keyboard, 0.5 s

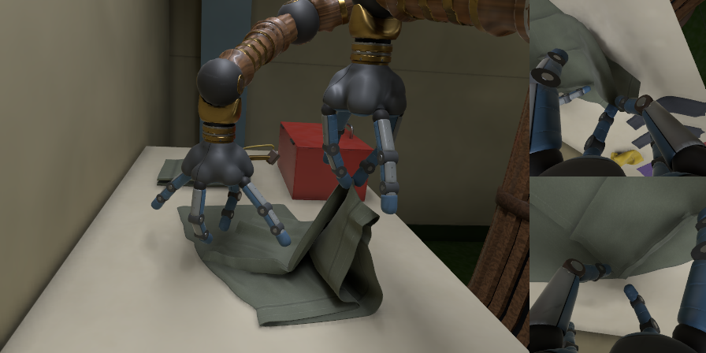R -73 357 728, 0 100 0, -44 0 -90, 40, tips 0 -30 179, 146 0 157, 0 30 179, -146 0 157. L 161 203 637, 0 100 0, 98 0 22, 0, tips 0 7 178, 115 0 177, 0 -11 181, -116 0 177. Base. Camera 418, 2 32 95, 100 -7 0

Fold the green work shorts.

R> d11 f28 w5 L> a20 f22 s4
